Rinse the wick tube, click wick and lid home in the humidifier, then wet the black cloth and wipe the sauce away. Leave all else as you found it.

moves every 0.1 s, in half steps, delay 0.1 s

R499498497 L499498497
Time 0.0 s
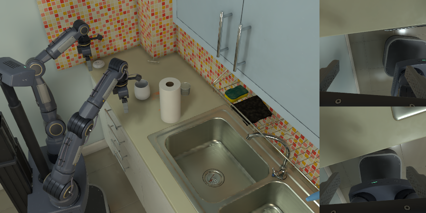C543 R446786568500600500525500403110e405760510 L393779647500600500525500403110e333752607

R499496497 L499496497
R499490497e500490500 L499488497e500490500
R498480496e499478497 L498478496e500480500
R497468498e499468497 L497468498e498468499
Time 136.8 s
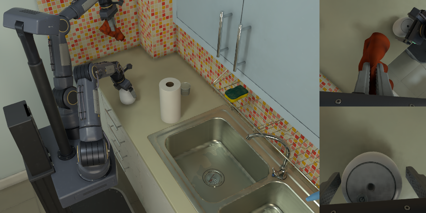C543 R444818628523594525573501431109e413722548 L431739669515599496463502407009e375697610

R499508497
hold
hold
R499498497500500500471
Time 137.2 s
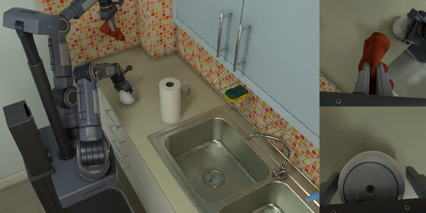C543 R444820628523594525573500431109e412723549 L431739669515599496463502407009e375697610

hold
hold
hold
hold
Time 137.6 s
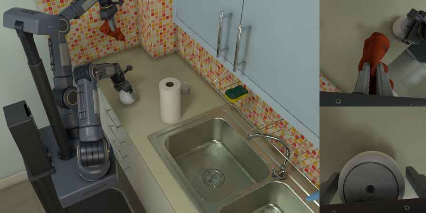C543 R444820628523594525573500431105e413723549 L431739669515599496463502407009e375697610

hold
hold
hold
hold
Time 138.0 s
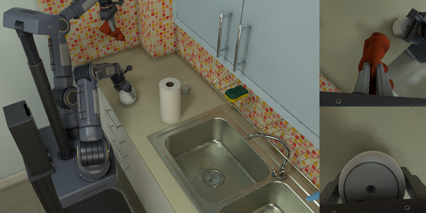C543 R444820628523594525573500431089e413723549 L431739669515599496463502407009e375697610

hold
R499490497
R501480498
R512472503
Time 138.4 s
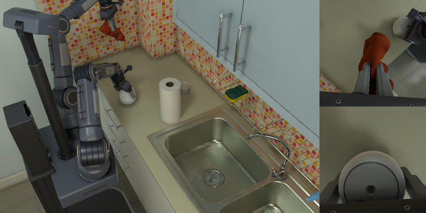C543 R444819628523594525573500431089e413723549 L431739669515599496463502407009e375697610

R528472509
R555480519
R577490529
R585502531501500498500
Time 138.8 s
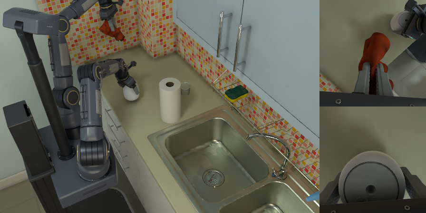C543 R452815631523594525573500431089e417723549 L431739669516599496463502407009e375697610

R575506527
R545516515
R516522505
R498518499
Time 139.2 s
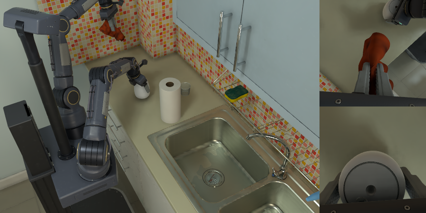C543 R465818636523594525573500431089e427730553 L432739669515599496463502407009e375696610

R499510497
R499502497
hold
hold
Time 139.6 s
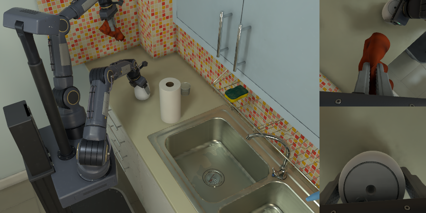C543 R465820636523594525573500431089e428732554 L431739669515599496463502407009e375696610

hold
R498498496500500500520
hold
R499498497
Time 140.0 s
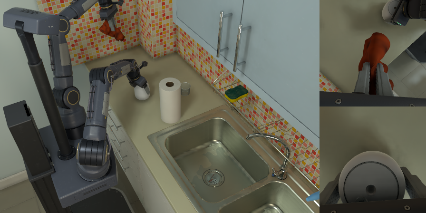C543 R465820636524594525573500431089e428732554 L431739669515599496463502407009e375696610

hold
hold
hold
R499492497
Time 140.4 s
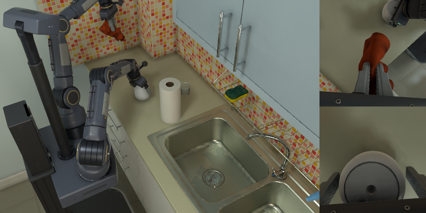C543 R465820636523594525573500431109e428732554 L431739669515599496463502407009e375696610

R499482497
R498462496
R497442493
R495426482500502500500
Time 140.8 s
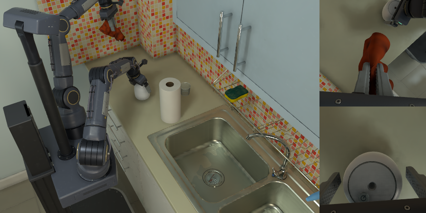C543 R465815636523594525573500431109e428730553 L431739669515599496463502407009e375696610

R492420461500504500500
R487420439501506498500
R484420418501506498500
R483426408498506499500
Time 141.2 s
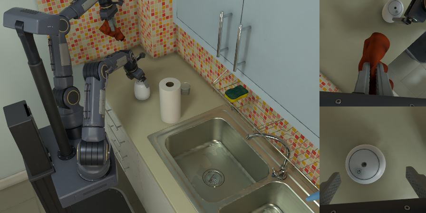C543 R463799627525594525571500429109e425718545 L431739669515599495463502407009e375696610

R490426402498508499500
R500434405499508497500e475438424
R512438405501508498500e482446421
R525446407500510500500
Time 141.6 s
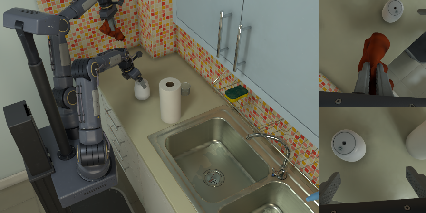C543 R462785608527593524567500426109e419702528 L431739669515599495463502407009e375697610

R542452403500512500500
R555460405499512497500
R566466407501510496500
R573470409499510497500
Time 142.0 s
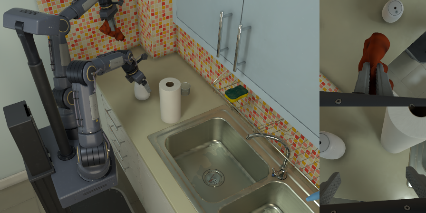C543 R471775588530593523561500421109e420693512 L431739669515599495463502407009e375697610

R577472407501512498500
R577470407501512498500
R574470408502512497500
R574472408501512496500
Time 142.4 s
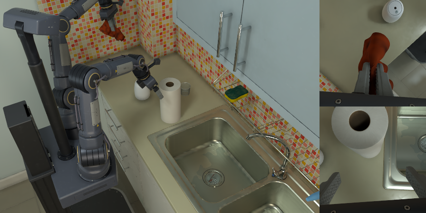C543 R487769570533592521555500416109e425688498 L431739669515599495463502407009e375697610

R576472406501510496500e518492450
R573472409501510498500
R570472414501510498500
R561476425501510498500
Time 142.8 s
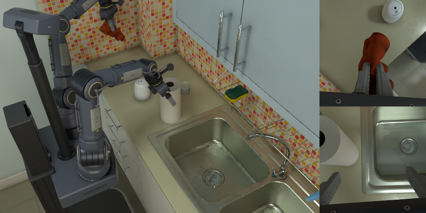C543 R503764551536591520548500412109e429686487 L431739669515599496463502407009e375697610

R542482446501508498500
R522490469
hold
hold
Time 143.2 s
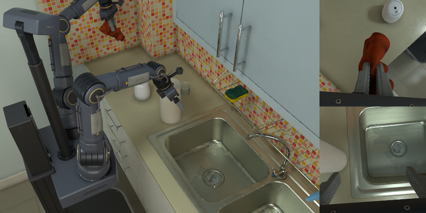C543 R511761542537591519545500410109e432686480 L431739669515599496463502407009e375697610

hold
hold
hold
hold
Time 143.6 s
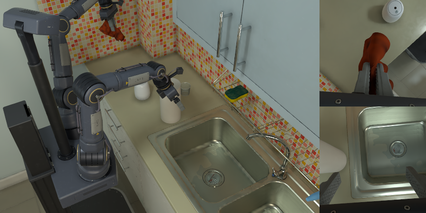C543 R511761542537591519544500410109e432686480 L431739669515599496463502407009e375697610

hold
B500498500
B500492500
B500482500
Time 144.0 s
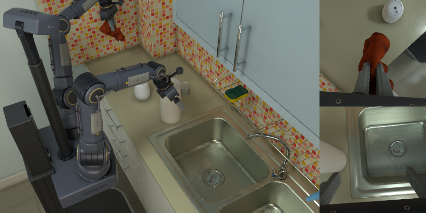C543 R511761542538591518544500410109e432686480 L432739668516599495463502407009e375697610

B500472500
B500462500
B500454500
B500448499
